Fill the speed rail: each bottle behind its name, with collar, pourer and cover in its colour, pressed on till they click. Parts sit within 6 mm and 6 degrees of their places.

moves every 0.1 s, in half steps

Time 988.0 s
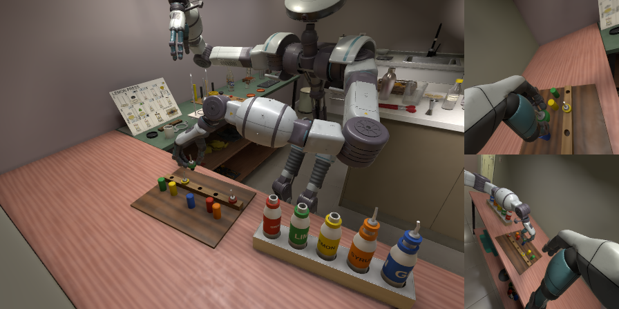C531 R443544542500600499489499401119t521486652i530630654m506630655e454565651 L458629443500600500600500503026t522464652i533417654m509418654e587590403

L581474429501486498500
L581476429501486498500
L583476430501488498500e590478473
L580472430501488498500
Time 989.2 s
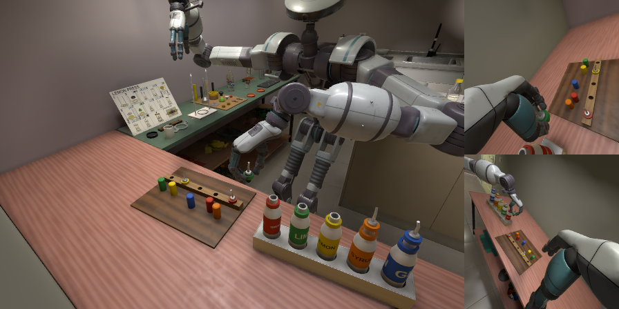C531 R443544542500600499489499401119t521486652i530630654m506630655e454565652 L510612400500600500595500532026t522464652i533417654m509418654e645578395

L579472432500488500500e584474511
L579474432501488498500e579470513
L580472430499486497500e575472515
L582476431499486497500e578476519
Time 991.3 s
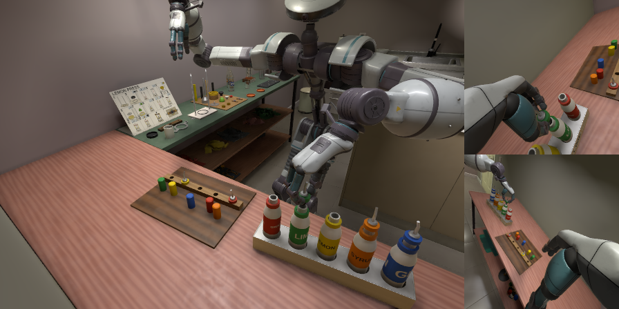C531 R443544542500600499489499401119t521486652i530630654m506630655e454565651 L543611373501600500588500547027t522465652i534417654m508418654e678569404

hold
L500502500502500501500
L502506501503500504500
L503514499
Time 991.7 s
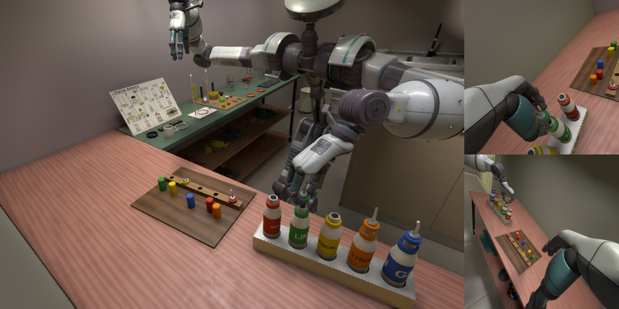C531 R443544542500600499489499401119t521486652i530630654m506630655e454565651 L543612373499600501588500547027t522465653i534417654m509418654e679569404

L503522499t500493499i500504499m500504499
L500530500
L500530500
L500520500t501492498i499504499
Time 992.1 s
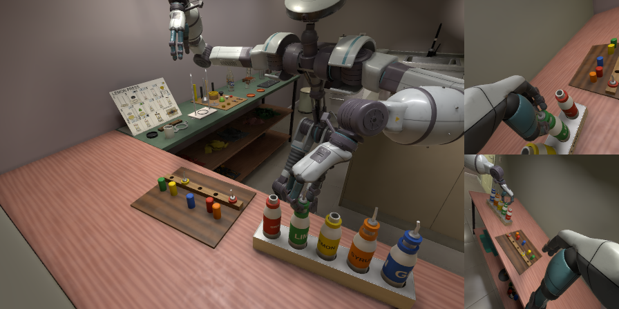C531 R443544542500600499489499401119t521486652i530630654m506630655e454565651 L544617373499600501588500547026t522465653i534418654m509419654e680570405

hold
Lt501491498i499505499m500504499
Lt501490498m500505499
L498506499t501486497i499507499m500507498
L500518500t503473491i498513496m499513495
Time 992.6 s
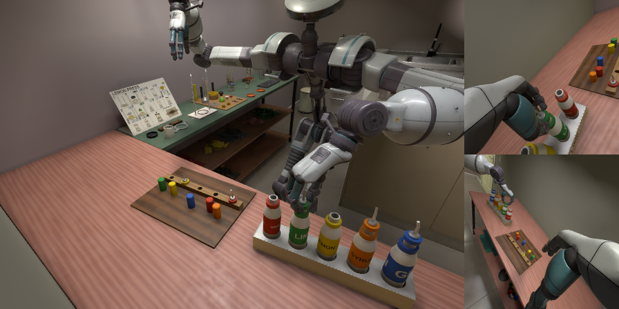C531 R443544542500600499489499401119t521486652i530630654m506630655e454565651 L543617373499600501588501547026t522464653i534418654m509419654e680571405

L500530500t504462485i498519494m499518492
L500540500
L499544497i498519494m500517493
L499546497
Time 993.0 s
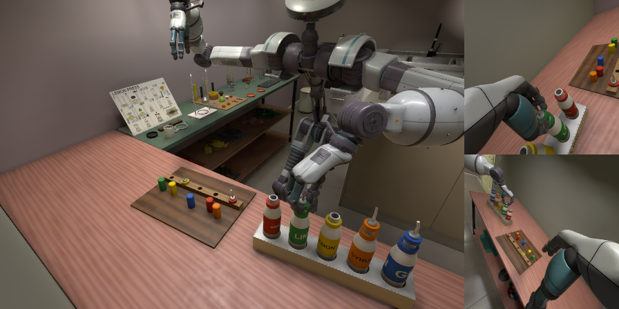C531 R443544543500600499489499401119t521486652i530630654m506630655e454565652 L544618373498600500588502547023t522463652i535419654m508419653e680571405

L499542497
L499524497503500499500
L499506497502500501500
L498498499
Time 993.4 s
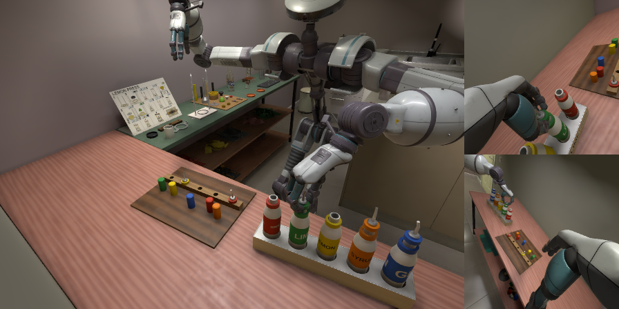C531 R443544543500600499489499401119t521486652i530630654m506630655e454565651 L544618373497600500588502547023t522463652i535419654m509419653e681571405

L500490500
hold
hold
L499496502
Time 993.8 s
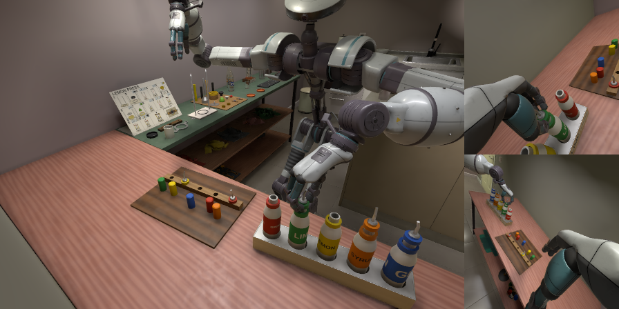C531 R443544542500600499489499401119t521486652i530630654m506630655e454565651 L544617373497600501588502547023t522463652i535419654m509419653e681571405

hold
hold
L503500499
L504502497
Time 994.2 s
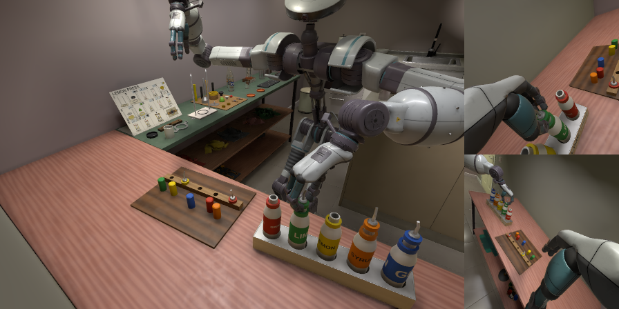C531 R443544542500600499489499401119t521486652i530630654m506630655e454565651 L544617373497600500588502547023t522463652i535419654m509419653e681571405

L503506499
L502508501499500497500
Le496494498
L500502500500500500500
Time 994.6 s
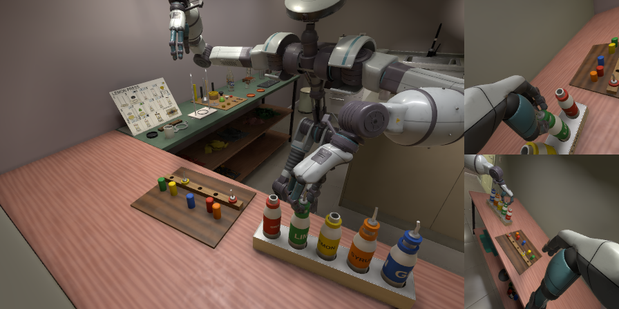C531 R443544542500600499489499401119t521486652i530630654m506630655e454565651 L544618373498600500588502547023t522463652i535419654m509419653e681570405

hold
hold
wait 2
Lt502481494i498509497m499509497
Lt500501500i500501500m500501500
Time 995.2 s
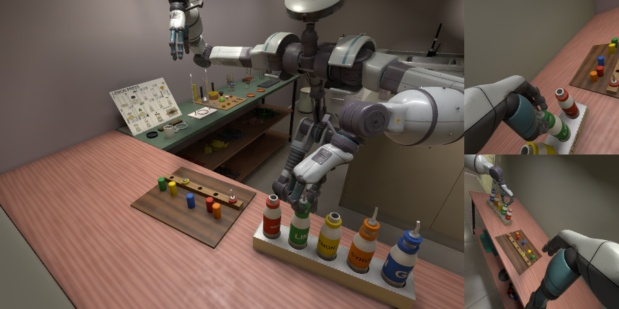C531 R443544542500600499489499401119t521486652i530630654m506630655e454565651 L544618373498600500588502547024t522463652i535419654m509419653e681570405

Li500499500m500499500
hold
Lt500499500i500499500m500499500
Lt500500499i500499500m500499500
Lt500504500i500495500m500495500
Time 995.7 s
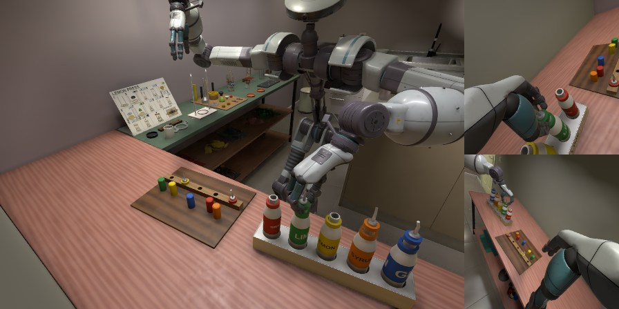C531 R443544542500600499489499401119t521486652i530630654m506630655e454565651 L544618373498600500588502547029t522466652i536417654m509417653e681570405

Lt500510500i499491500m500490500
Li498492500m500491501
Lt500505500i499497500m500496501
Li499501500m500501500
Lm500503500
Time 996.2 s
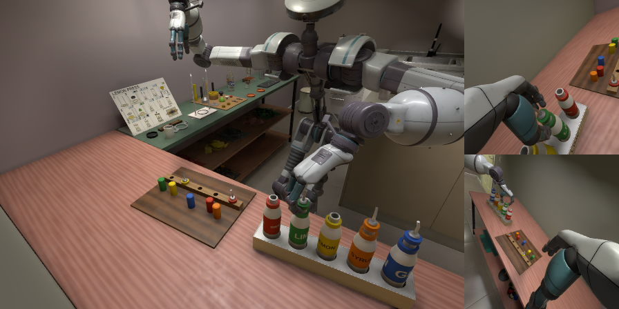C531 R443544542500600499489499401119t521486652i530630654m506630655e454565651 L544618373498600500588502547045t522474653i534409654m509408654e681570405

L500488500m500502500
L500466500
L500440500
L499418502
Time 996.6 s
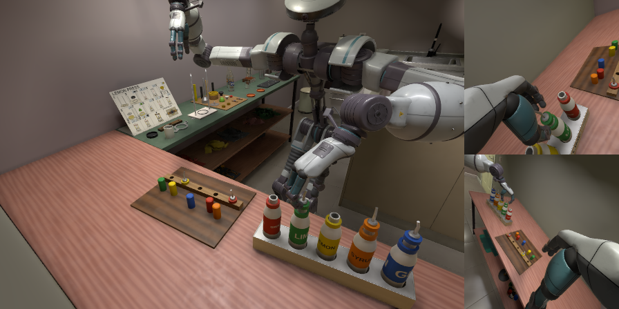C531 R443544542500600499489499401119t521486652i530630654m506630655e454565651 L544612373498600500588502547043t522474653i534410654m509410654e681569405

L495418506
L483436516501502498500
L464468531501508498500
L439496550498518499500e452508480
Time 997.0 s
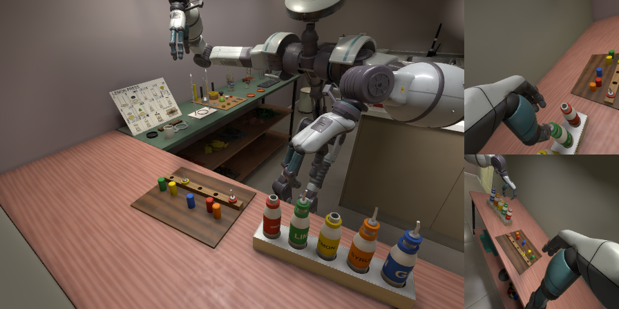C531 R443544542500600499489499401119t521486652i530630654m506630655e454565651 L540598376498600500589502545043t522474653i534410654m509410654e675568403

L426518561498524499500e439512478
L421528568500528500500
L422532570500528500500
L423534569500528500500
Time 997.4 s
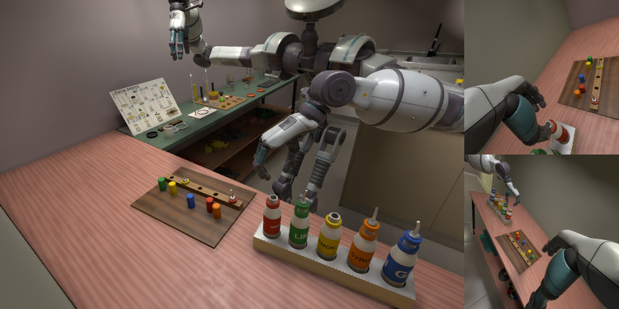C531 R443544542500600500489500401119t521486652i530630654m506630655e454565651 L524603390499600500596501527043t522474653i534410654m509410654e661572398

L423532569500528500500
L423534569500528500500e421522487
L423534569500526500500e422520490
L421534568500526500500e416522493
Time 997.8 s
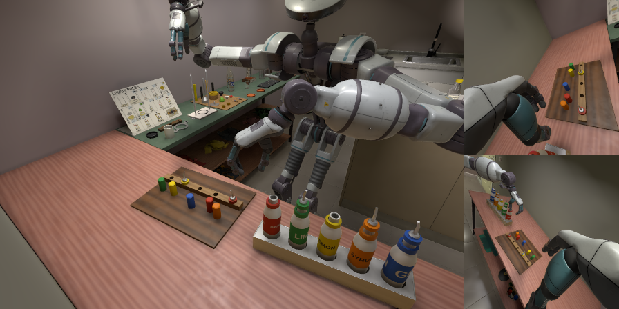C531 R443544542500600500489500401119t521486652i530630654m506630655e454565651 L507610404499600500600501507043t522474653i534410654m509410654e645577395

L423534569500528500500
L423534569500528500500
L423532569499526502500
L421532568499526502500
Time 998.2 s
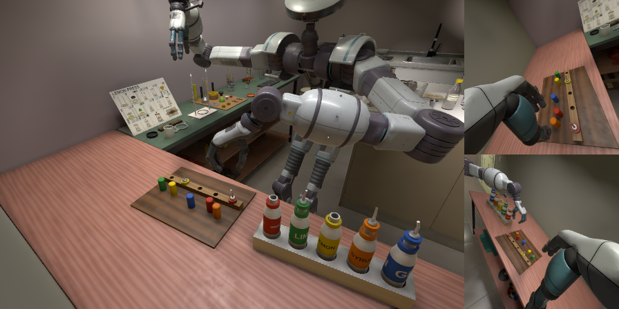C531 R443544542500600500489500401119t521486652i530630654m506630655e454565651 L490617418500600500599500487043t522474653i534410654m509410654e625583395

L424532567500528500500e410518510
L423534569500528500500e408516514
L421532568500526500500e407518520
L423534569500526500500
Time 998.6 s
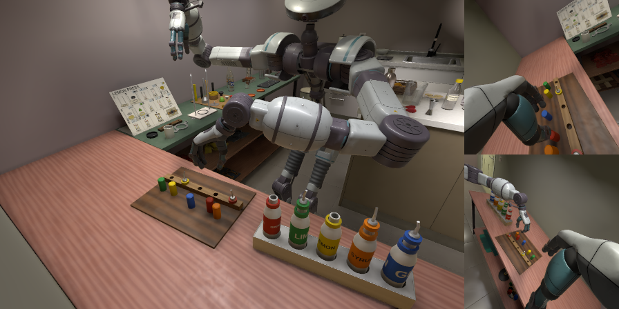C531 R443544542500600500489500401119t521486652i530630654m506630655e454565651 L473625433500600500594500467043t522474653i534410654m509410654e605587397

L424532567499528502500
L423534569499528502500
L421532568500526500500
L423534569498526499500e406512544
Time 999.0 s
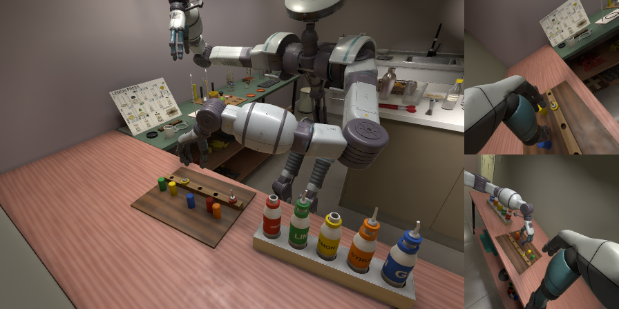C531 R443544542500600500489500401119t521486652i530630654m506630655e454565651 L458631445500600500587500451043t522474653i534410654m509410654e585592405

L428542562497524501500e415514544
L436552555499520502500e428520544
L455568540502512501500
L477576520
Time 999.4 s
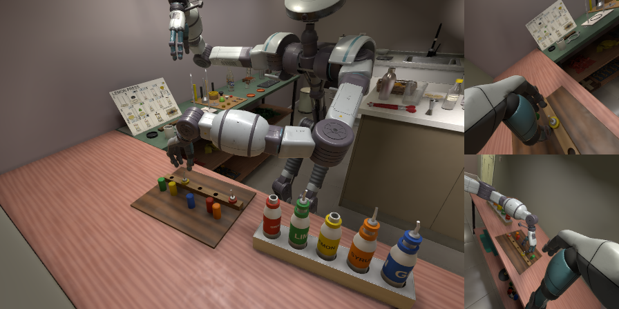C531 R442544542500600500489499401119t521486652i530630654m506630655e454565651 L443643458501600500577499437043t522474653i534410654m509410654e569596414

L493572505
L500554500499500502500
L501530498
hold
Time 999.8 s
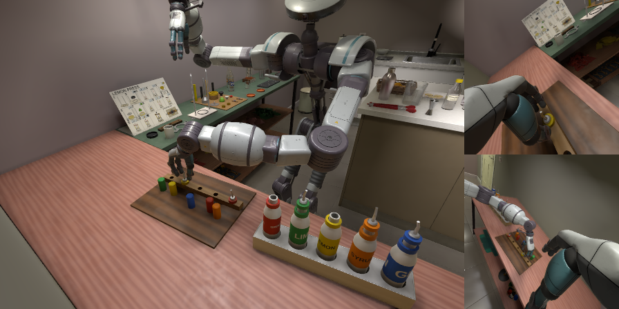C531 R443544542500600499489499401119t521486652i530630654m506630655e454565651 L442655459501600500577499436043t522474653i534410654m509410654e569603417

L500502500
hold
hold
L500514500
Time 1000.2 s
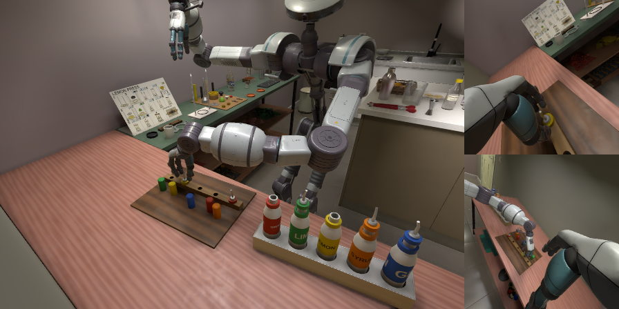C531 R443544542500600499489499401119t521486652i530630654m506630655e454565651 L442655459500600499577499436043t522474653i534410654m509410654e569603417

L499528502
L501534503e501510503
L499530502
L500518500
